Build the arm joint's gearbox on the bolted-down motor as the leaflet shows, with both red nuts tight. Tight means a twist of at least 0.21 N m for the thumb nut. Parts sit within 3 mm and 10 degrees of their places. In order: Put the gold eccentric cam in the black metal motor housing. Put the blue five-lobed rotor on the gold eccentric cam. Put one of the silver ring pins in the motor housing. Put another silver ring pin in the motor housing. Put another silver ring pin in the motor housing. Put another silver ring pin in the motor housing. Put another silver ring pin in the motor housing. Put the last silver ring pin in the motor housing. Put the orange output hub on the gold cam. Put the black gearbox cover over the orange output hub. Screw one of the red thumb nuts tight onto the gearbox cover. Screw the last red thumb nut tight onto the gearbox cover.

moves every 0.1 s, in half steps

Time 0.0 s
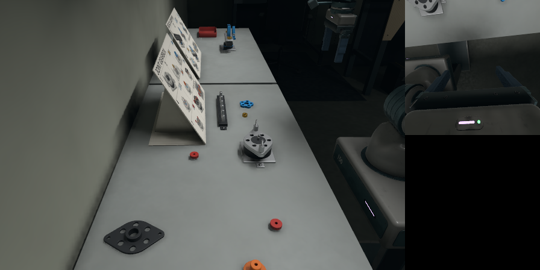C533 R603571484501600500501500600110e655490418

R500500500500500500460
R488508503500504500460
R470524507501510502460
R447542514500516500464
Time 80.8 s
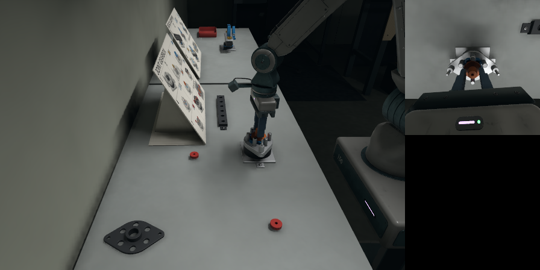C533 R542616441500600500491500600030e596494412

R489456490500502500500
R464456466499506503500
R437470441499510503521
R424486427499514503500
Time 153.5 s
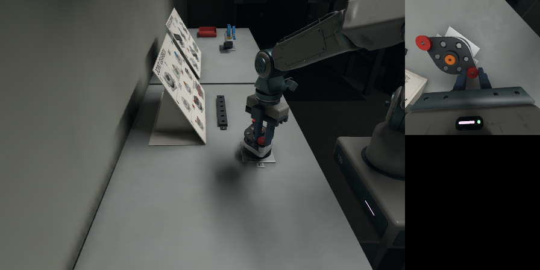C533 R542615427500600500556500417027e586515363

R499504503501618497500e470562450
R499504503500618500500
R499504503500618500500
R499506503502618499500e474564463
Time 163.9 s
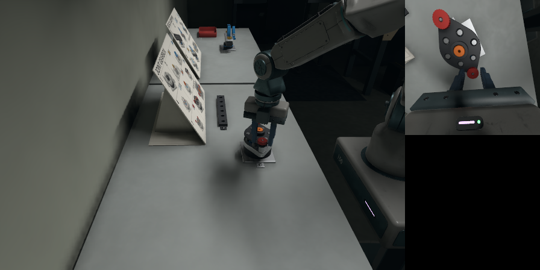C533 R542616427500600500596500473036e589508371

R500498500500382500500
R500498500501382502500
R500498500501384502500e519468555
R500500500500384500500
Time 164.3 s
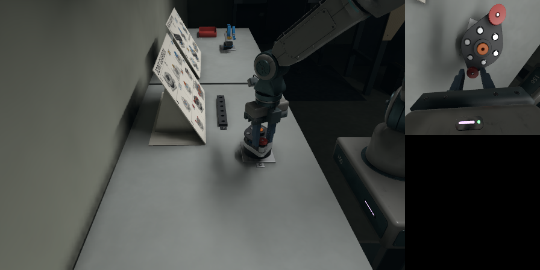C533 R542615427500600500585500552036e594500383

R500500500500382500500
R500498500500382500500
R500498500500384500500e513484542
R499500498500384500500
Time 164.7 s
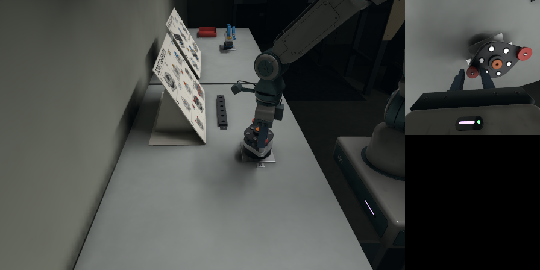C533 R542615427500600500520500598036e596496393

R499500498500382500500
R501498502500382500500
R500498500500384500500e508492527
R500500500500384500500
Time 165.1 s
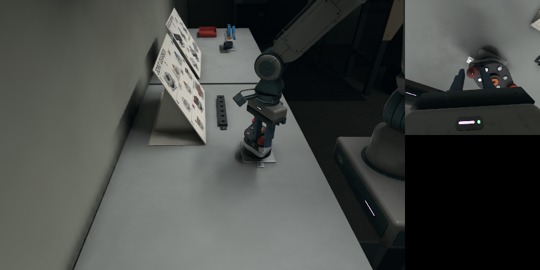C533 R542615427500600500442500581036e598494401

R500500500501382502500
R501500502501390502500
R500500500500428500500
hold
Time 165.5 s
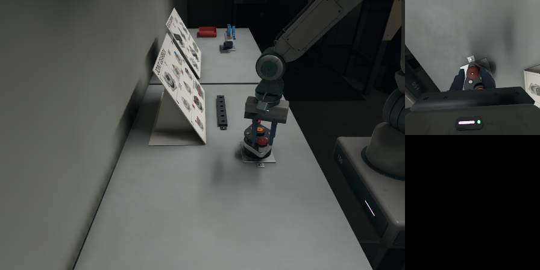C533 R542615427500600500403500524036e599493405

hold
R502500499500500500463
hold
hold
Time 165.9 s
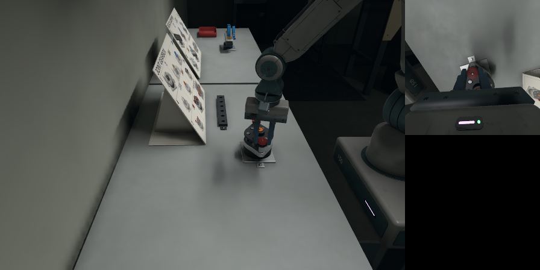C533 R542615427500600500402500521026e599493405

hold
R500500500500508500500
R500500500500544500500
R500500500500582500500e494504478
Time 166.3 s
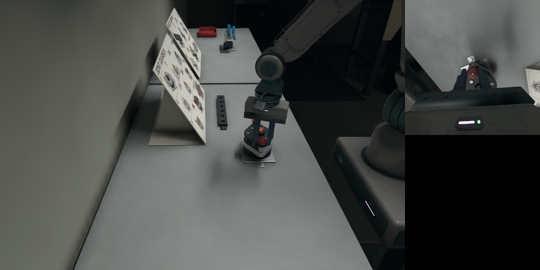C533 R542615427500600500408500540026e599493405

R500500500500604500500
R500500500500608500500
R500500500500608500500
R500500500500608500500e492508468
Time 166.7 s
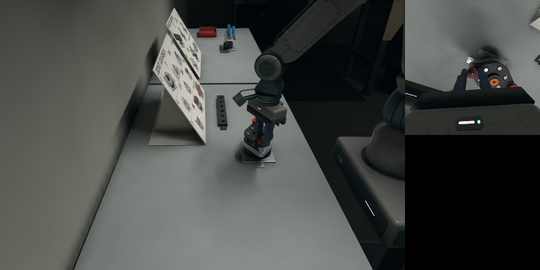C533 R542615427500600500460500592026e598494400

R500500500500610500500
R502500499500610500500
R502502499500608500500e489514463
R502502499499608498500
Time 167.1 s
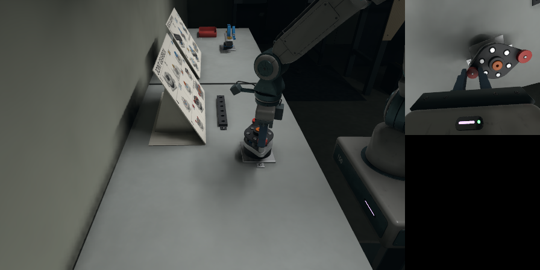C533 R542615427500600500534500594026e596496393

R502502499497608499500e485520454
R502502499500610500500
R502502499500610500500
R502502499500608500500
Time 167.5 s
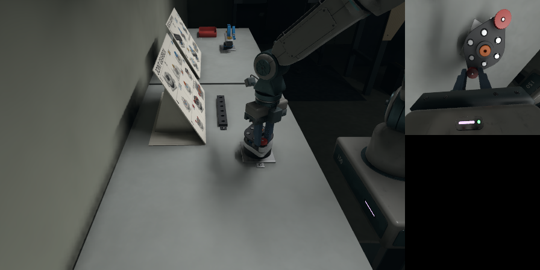C533 R542615427500600500590500544026e594500383

R501502497499608498500e478532444
R499502498499608498500
R499502498500610500500
R499502498500606500500e476544443
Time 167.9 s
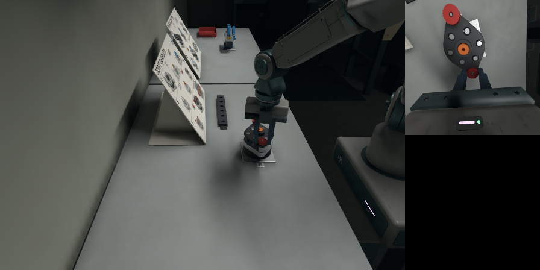C533 R542615427500600500595500470026e590507372

R499502498500588500500
R499504498500568500500
R500504500500558500500
R500504500500554500500
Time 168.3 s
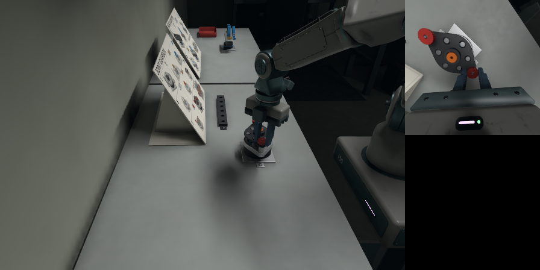C533 R542615427500600500570500429026e587513364

R498504501500542500500
R498504501499528498500
R500500500500492500500
hold
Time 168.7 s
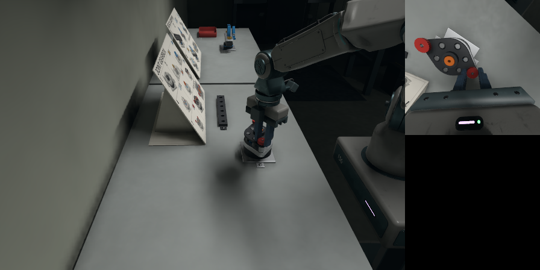C533 R542615427500600500563500423026e586515362

hold
hold
R500500500500496500500
R500500500500500500500
R500500500500510500500
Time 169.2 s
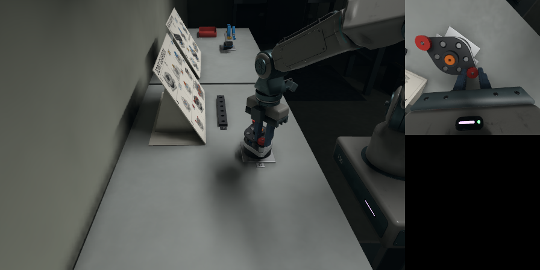C533 R542615427499600500564500423026e587514363

R500500500500516500500
hold
R501500502500506500500
hold
hold
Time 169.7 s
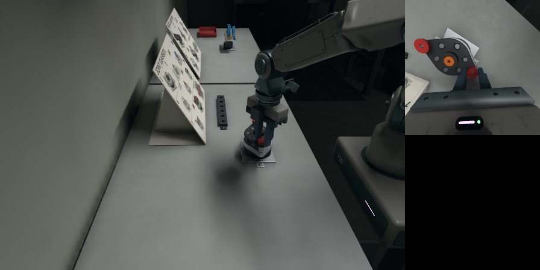C533 R542615427500600500560500420026e586515362

R501500502500504500510
R501496502
R500480500499502498500
R501458502499498498500
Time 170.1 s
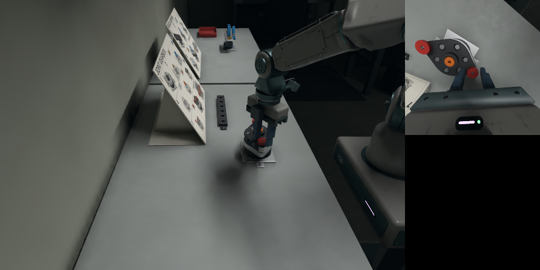C533 R542614427500600500558500419036e587515362

R502434514500490500500e526478508
R504420531500478500534
R504418551500464500500
R507426567500454500500
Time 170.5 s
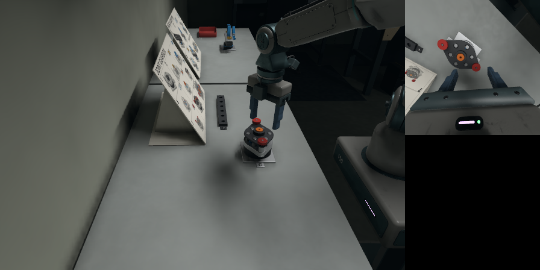C533 R543599432500600500569500428070e592508367

R510432573500450500500
R509438571500452500500
R506452555500462500500
R505466540500474500500
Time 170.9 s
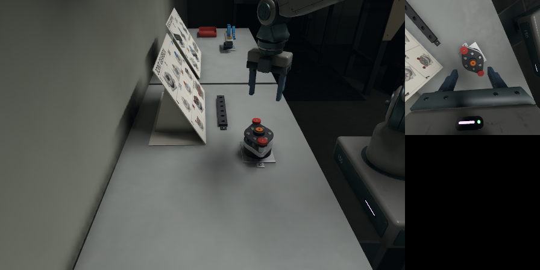C533 R544587446500600500588500453070e596500380

R502482519500486500500
hold
hold
hold
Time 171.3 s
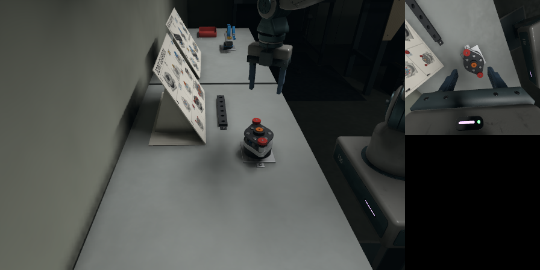C533 R545584449500600500591500459070e596499383

hold
hold
hold
hold
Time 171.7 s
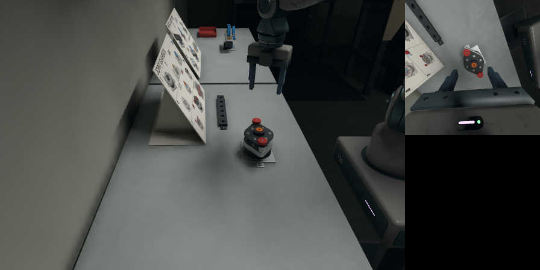C533 R545584448500600500591500459070e596499383

hold
hold
hold
hold
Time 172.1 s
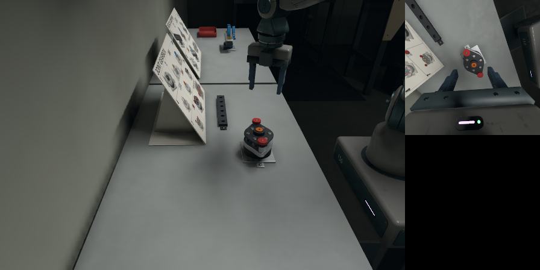C533 R545584448500600500591500459070e596499383

done
